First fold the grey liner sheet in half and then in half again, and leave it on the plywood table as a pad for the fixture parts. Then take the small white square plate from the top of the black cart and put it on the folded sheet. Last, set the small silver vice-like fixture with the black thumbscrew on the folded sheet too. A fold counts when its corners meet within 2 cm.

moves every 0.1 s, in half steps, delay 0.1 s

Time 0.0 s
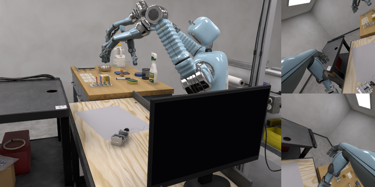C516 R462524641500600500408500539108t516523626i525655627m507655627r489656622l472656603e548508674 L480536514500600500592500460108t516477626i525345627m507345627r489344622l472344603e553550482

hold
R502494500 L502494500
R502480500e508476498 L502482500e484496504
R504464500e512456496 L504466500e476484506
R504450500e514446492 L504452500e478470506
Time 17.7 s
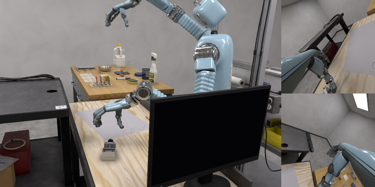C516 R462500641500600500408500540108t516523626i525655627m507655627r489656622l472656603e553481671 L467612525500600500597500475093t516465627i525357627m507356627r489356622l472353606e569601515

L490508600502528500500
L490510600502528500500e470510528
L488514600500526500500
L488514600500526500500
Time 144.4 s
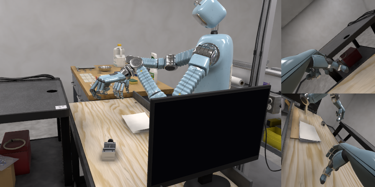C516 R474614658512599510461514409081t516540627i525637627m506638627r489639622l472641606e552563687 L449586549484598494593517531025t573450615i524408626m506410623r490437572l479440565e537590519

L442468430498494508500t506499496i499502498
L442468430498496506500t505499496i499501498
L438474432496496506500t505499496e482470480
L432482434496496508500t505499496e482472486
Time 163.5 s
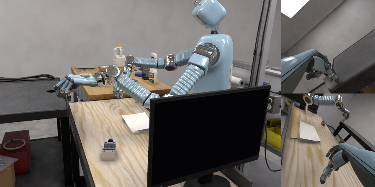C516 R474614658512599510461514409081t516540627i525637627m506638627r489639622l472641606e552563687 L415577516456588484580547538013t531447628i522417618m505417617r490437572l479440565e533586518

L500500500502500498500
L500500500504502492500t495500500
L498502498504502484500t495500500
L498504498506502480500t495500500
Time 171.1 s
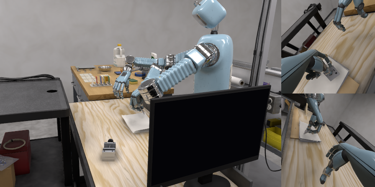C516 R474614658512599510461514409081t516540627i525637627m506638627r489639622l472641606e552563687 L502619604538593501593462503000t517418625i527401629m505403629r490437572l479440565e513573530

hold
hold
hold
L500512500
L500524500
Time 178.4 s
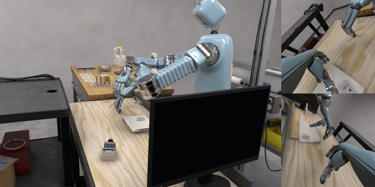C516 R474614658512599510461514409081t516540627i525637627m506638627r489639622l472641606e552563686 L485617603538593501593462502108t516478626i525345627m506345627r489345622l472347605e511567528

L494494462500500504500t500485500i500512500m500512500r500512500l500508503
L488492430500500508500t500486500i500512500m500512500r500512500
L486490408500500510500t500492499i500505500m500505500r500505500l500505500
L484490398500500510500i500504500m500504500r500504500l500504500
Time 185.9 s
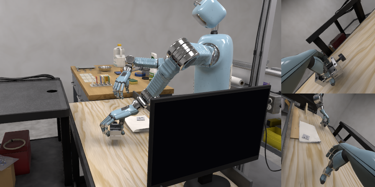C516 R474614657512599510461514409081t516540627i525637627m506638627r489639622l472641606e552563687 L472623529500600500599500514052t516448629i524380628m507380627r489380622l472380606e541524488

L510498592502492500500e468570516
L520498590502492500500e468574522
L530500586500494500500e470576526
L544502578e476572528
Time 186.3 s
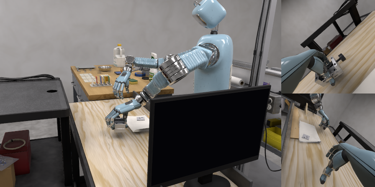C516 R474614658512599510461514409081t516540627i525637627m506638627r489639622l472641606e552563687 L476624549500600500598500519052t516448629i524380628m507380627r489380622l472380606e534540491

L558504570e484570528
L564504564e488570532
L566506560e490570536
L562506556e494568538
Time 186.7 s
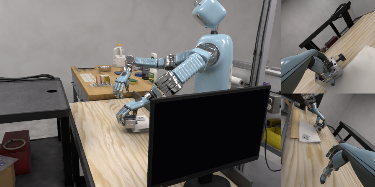C516 R474614657512599510461514409081t516540627i525637627m506638627r489639622l472641606e552563687 L488625565500600500598500520052t516448629i524380628m507380627r489380622l472380606e529557498

L556508548e498564538
L544516532e502548528
L530520518e506532518
L514512506e506514506
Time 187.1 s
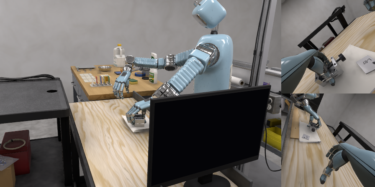C516 R474614658512599510461514409081t516540627i525637627m506638627r489639622l472641606e552563687 L499628573500600500598500520052t516448629i524380628m507380627r489380622l472380606e529571506

Le502502500
L502498500
Lt499488499i500512498m499506499
hold
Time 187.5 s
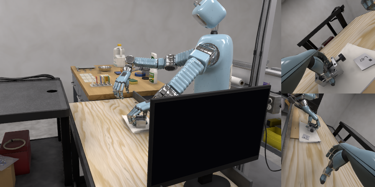C516 R474614657512599510461514409081t516540627i525637627m506638627r489639622l472641606e552563687 L501629574500600500598500520052t516448629i524380628m507380627r489380622l472380606e530573507

L500502500
L500506500
L500506502
L500504502
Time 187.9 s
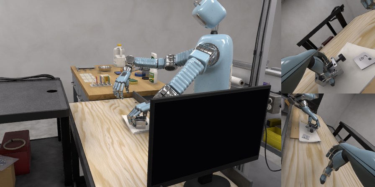C516 R474614658512599510461514409081t516540627i525637627m506638627r489639622l472641606e552563687 L501631574501600500598499520052t515449628i525381628m506380627r489380623l472380606e530573507

L502506500
L502506500
L500506500
L500506500
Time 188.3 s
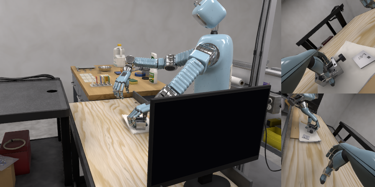C516 R474614658512599510461514409081t516540627i525637627m506638627r489639622l472641606e552563687 L500632574500600500598500520052t515449628i525381628m506380627r489380623l472380606e530574507

hold
L502496500
hold
L500498500
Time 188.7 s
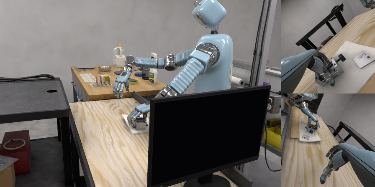C516 R474614658512599510461514409081t516540627i525637627m506638627r489639622l472641606e552563687 L501632574501600500598499520052t515449628i525381628m506380627r489380623l472380606e531574507

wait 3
L500500500t500493500i500506500m500503500r500502500
Lt500499500i500500501m500501500r500500501l500499500
Lt500502500i500498500m500498500r500498500l500498500
Lt500504500i500496500m500496500r500496500l500496500
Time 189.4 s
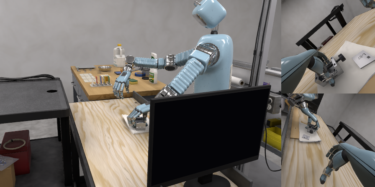C516 R474614658512599510461514409081t516540627i525637627m506638627r489639622l472641606e552563687 L500633574501600500598499520054t515450628i525379628m506379628r489379623l472380606e531575507

Lt500511499i500485499m500485499r500487499l500483500
Lt501516498i500481499m500483499r500483499l500480500
Li500487499m500487499l500485500
Lt501503499m500495500r500494500
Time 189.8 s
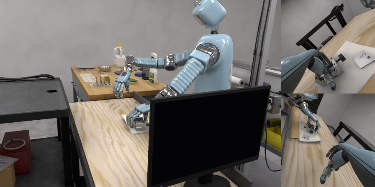C516 R474614658512599510461514409081t516540627i525637627m506638627r489639622l472641606e552563687 L500632574500600500598499520082t515462627i525363628m506364627r489364622l472361606e531575507

L502500500t500496500l500499500
Li500501500
Lm500501500
hold
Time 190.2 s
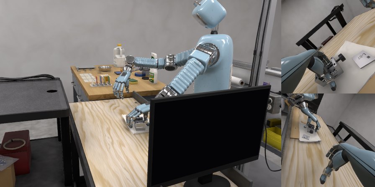C516 R474614658512599510461514409081t516540627i525637627m506638627r489639622l472641606e552563687 L501633574500600500598500520082t516460627i525362627m506361627r489361623l472359606e531575507

hold
L498480506
L494458514502500494500
L486444528504500482500
L474442534506500472500
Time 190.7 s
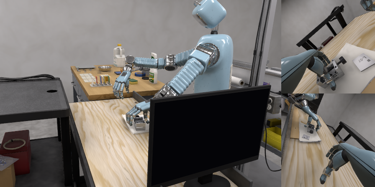C516 R474614657512599510461514409081t516540627i525637627m506638627r489639622l472641606e552563687 L500628576502600501598498520081t516460627i525362627m506362627r489361623l472359606e529574508

L452448520506500472500
L432456496504500474500e472434486
L424462476504500480500e484428474
L426468462504500486500
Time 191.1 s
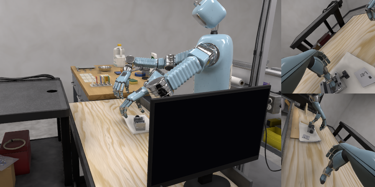C516 R474614658512599510461514409081t516540627i525637627m506638627r489639622l472641606e553563687 L491617580523597504595477520081t516460627i525362627m506362627r489361623l472359606e521564509

L436476448502500496500
L444480438
L448482434500500506500
L448482432498500506500
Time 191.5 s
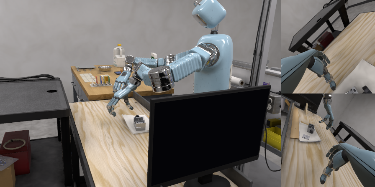C516 R474614658512599510461514409081t516540627i525637627m506638627r489639622l472641606e552563687 L476611569529596506594471519081t516460627i525362627m506362627r489361623l472359606e523551501

L448484432498500506500
L448484436500500506500
L456486444498498506500
L468488458
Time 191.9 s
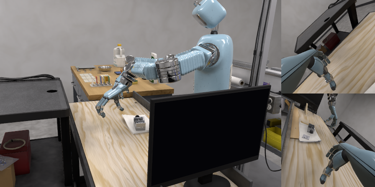C516 R474614657512599510461514409081t516540627i525637627m506638627r489639622l472641606e552563687 L464607554525597506595474519081t516460627i525362627m506362627r489361623l472359606e529541495

L482492476
L494496492500500502500
hold
L502500502
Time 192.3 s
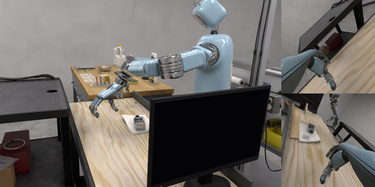C516 R474614658512599510461514409081t516540627i525637627m506638627r489639622l472641606e552563687 L459606548524597505595476520081t516460627i525362627m506362627r489361623l472359606e530538493

hold
hold
L502500500
hold
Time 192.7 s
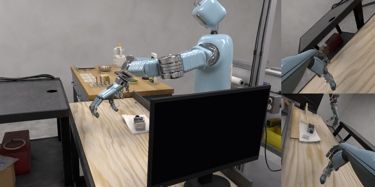C516 R474614658512599510461514409081t516540627i525637627m506638627r489639622l472641606e552563687 L459606548523597505595476520081t516460627i525362627m506362627r489361623l472359606e530538493

L502500500
hold
hold
hold
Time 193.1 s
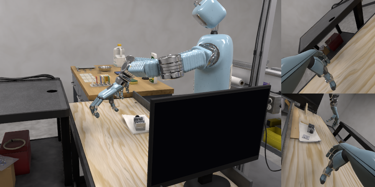C516 R474614658512599510461514409081t516540627i525637627m506638627r489639622l472641606e552563687 L460606548523597505595476520081t516460627i525362627m506362627r489361623l472359606e530538493

done
